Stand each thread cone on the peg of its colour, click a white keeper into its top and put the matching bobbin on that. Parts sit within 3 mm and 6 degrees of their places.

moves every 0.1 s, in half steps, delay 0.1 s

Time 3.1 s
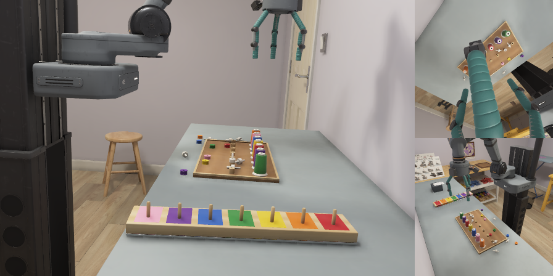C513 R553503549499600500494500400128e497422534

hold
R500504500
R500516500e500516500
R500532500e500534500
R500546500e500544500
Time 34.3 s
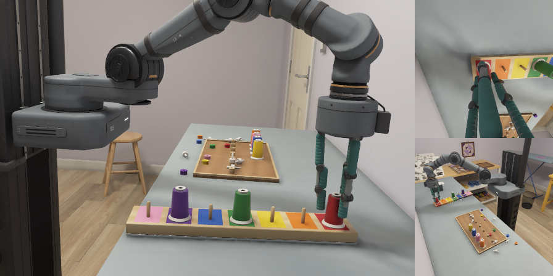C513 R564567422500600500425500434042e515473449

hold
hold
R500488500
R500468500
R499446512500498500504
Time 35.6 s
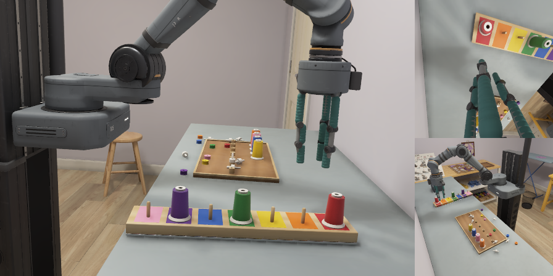C513 R559551457500600499452500412046e506455473

R485502606501468502500
R484504604501468502500
R484504604501468502500
R486502603503468501500
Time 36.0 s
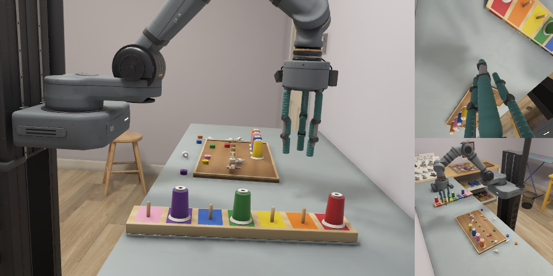C513 R556552477500600499471499404046e504451486

R487502605502468499500
R484502604500466500500
R484502604501466502500
R486502603501468502500
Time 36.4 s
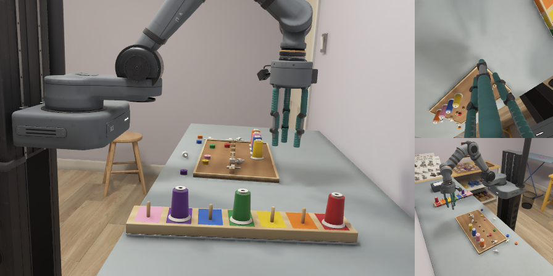C513 R553552499500600499496499400046e501450498

R486504603500468500500
R485502606502468499500
R485502606503468501500
R484502604501468502500
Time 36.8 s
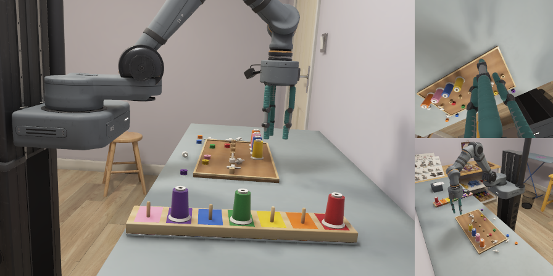C513 R550553522500600500520500402046e500451510

R484506604500468500500
R486512599502472499500
R487518587502480499500
R492524563502488499500
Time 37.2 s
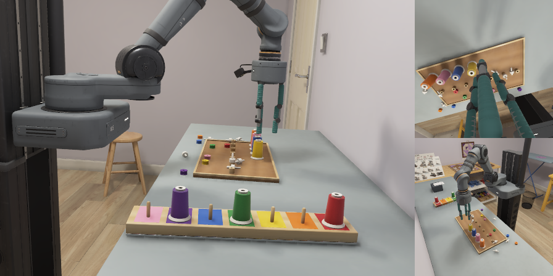C513 R546555544499600500541500409046e500454522

R496524535
R499518512
hold
R500502500
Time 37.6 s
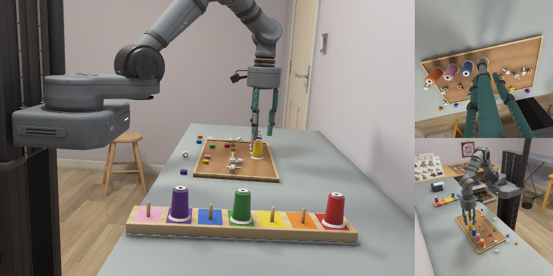C513 R546559550500600500544500410046e501456526

R500500500500500500500
hold
hold
R497516497
R496532495
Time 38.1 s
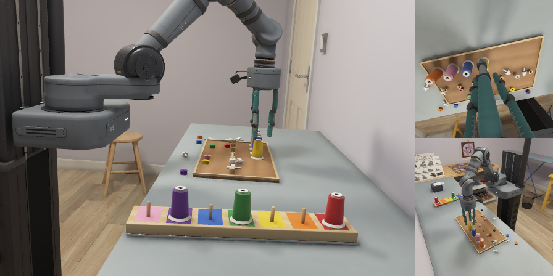C513 R545560550500600500544500410046e501456526

R498544496
R499546498
R500536500
R500524500
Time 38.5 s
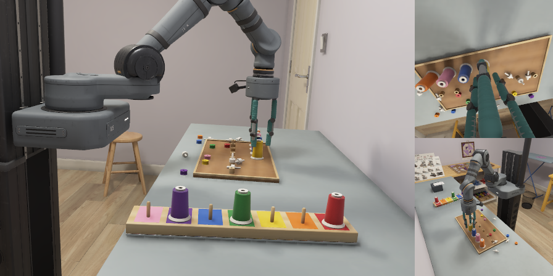C513 R545569550499600500544500410046e504459527

hold
hold
R500500500
R500500500500500500481
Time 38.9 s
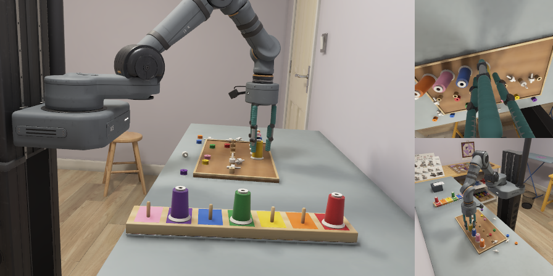C513 R545571550500600500544500410046e505460527

hold
hold
hold
hold
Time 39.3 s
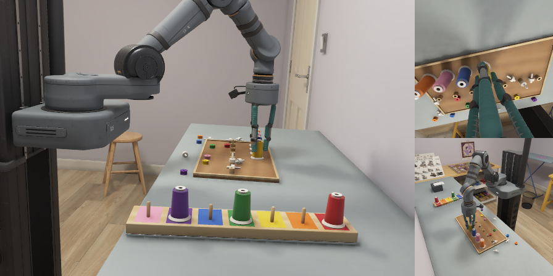C513 R545571550500600500544500410032e505460527

hold
R500500500500500500494
hold
hold
